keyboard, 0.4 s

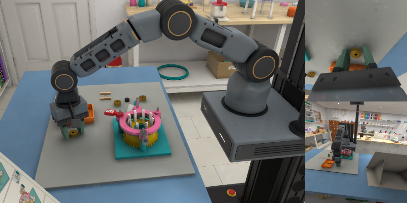R -232 545 717, 1 100 1, -82 1 -57, 38. Base. Camera 573, 1 52 86, 100 -3 0

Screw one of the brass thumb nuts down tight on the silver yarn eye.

> x38
